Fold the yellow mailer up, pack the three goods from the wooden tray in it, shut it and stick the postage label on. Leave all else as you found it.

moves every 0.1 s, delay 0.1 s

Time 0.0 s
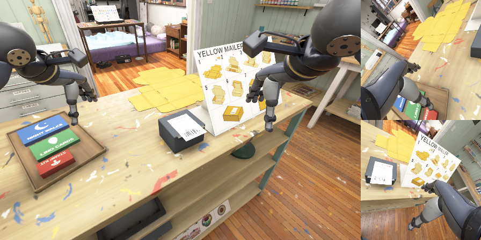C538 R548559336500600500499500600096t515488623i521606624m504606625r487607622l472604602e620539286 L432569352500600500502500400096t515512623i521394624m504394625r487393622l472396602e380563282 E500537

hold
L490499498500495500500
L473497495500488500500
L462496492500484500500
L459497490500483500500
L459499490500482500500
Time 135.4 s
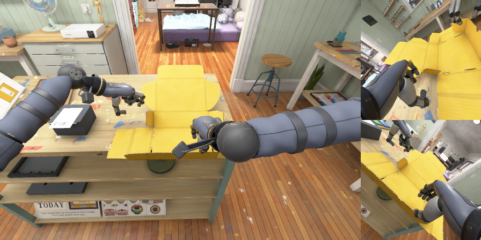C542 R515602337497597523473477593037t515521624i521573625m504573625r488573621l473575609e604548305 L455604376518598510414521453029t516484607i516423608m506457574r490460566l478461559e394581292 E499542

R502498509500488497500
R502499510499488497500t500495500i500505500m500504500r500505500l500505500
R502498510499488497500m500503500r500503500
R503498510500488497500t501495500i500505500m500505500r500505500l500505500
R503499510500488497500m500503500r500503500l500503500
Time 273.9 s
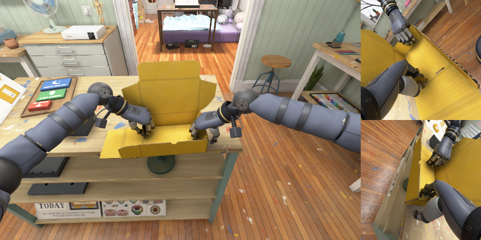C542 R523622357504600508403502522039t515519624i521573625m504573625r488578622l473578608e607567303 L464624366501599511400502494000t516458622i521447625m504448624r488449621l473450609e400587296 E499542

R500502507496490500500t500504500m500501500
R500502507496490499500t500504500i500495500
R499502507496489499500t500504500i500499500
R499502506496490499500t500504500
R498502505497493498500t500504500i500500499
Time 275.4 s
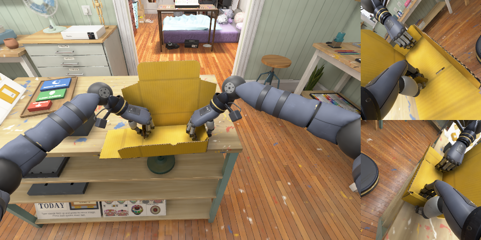C542 R521622360512599501401512497026t515532624i521572625m504574625r488578622l473578609e596568311 L464624366501599511400502494000t516458622i521447625m504448624r488449621l473450609e400587296 E499542

Rt505539478i499478493m500489496r500494499
R496501502t505537479i499480493m500491497r500495499l500498500
Rt505534481i499481493m500492497r500495499l500498500
Ri499481493r500496500l500498500
Rr500497500l500498500 L494526497
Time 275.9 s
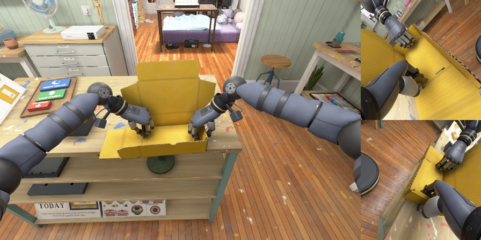C542 R522623360512599501401512497011t515540622i521565624m504567624r488570620l473576609e596568310 L464624366501599511400501494000t516458622i521447625m504448624r488449621l473450609e400587296 E499542

Rt505531483i500482494r500497500l500498500
R494500503499499507500t503524488i500486496m500496499
R496499503499498515500t503520492i500489497m500497500r500498500e510511493
R498498503499498518500t502517493i499492497m500499500r500499500l500499500e513514490
R499498504499498519500t501515494i500493498m500499500
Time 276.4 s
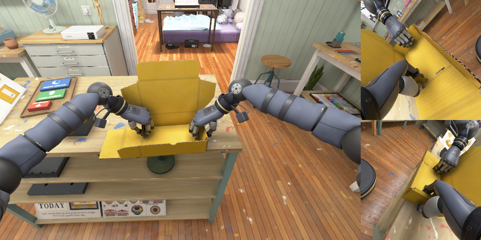C542 R522622361499600500400499495012t516539622i521564625m504566624r488567621l473573609e598570309 L464624366501599511400501494000t516458622i521447625m504448624r488449621l473450609e400587296 E499542

R500498504498498519500t501514495i500494498m501500500 L495526497
R501499504498499519500t501512495i500494498
R500499504499499519500t500511496i499494498
R500499503499500519500t500510496i499494498
R500499503498500519500m499500500
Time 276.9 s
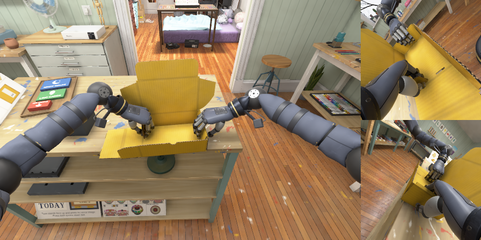C542 R523621361466594497406466493013t516538622i521565625m505567624r488568621l473572609e603580303 L464624366501599511400502494000t516458622i521447625m504448624r488449621l473450609e400587296 E499542

R500499504498500519500t500510497i500495499r500499500e500518492
R501499504498501519500i500496499l500499500e500517492
R502499504498501519500t500514495i500497499l500499500
R502500504499501513500t500517494i500498499r499500500l500499500
Rt500516494
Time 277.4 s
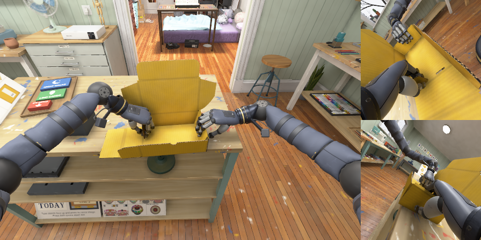C542 R523620360439579494422438494020t516531624i521566625m504567625r488568621l473577609e603590299 L464624366501599511400502495000t516458622i521447625m504448624r488449621l473450609e400587296 E499542

Rt500517495l500498500
Rr501499500
Rt500521493i500495499m500499499r501499499
R500502504t502533485i500487496m501495498r501497499l500496501
R500505504t504542477i500481494m501492497r500495498l500495501
R500507503r500496499
R500509503t504541477m500493497r500496499l500495500
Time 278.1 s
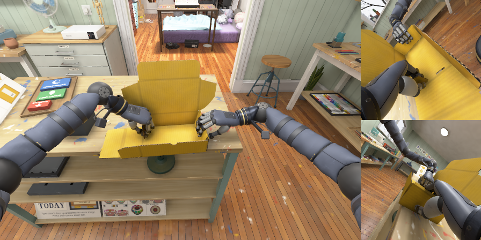C542 R523620361438578494422438494017t516533624i521565624m504566624r488568621l473580609e603591299 L464624366501599511400502494000t516458622i521447625m504448624r488449621l473450609e400587296 E499542

R500512503m500494498
R500514503t504540478l500494501
R500515503498501503500l500493501
Rt505540478i499481494m500493498r500496499l500495501
hold
